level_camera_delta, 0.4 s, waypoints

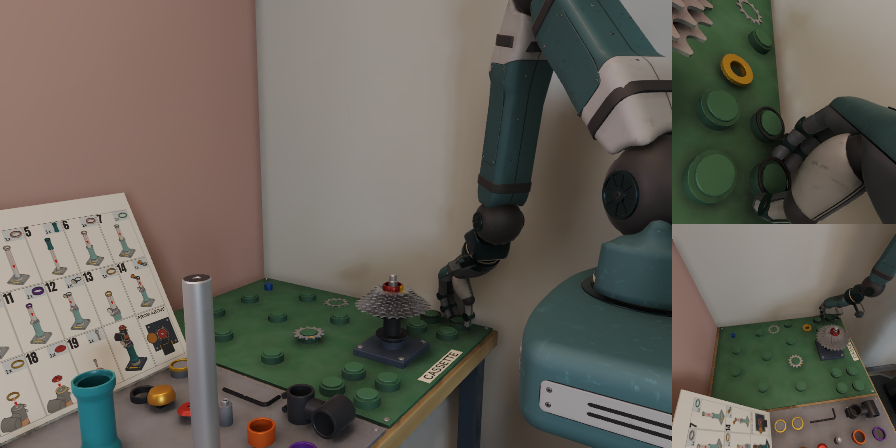R 229 384 979, 12 99 5, -37 -1 93, 36, tips 15 21 124, 21 72 126, 4 72 126. Base. Camera 405, 0 20 98, 100 1 0

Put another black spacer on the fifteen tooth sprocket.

R434378449500479500485t500505499i500497500m500498500 B500500500
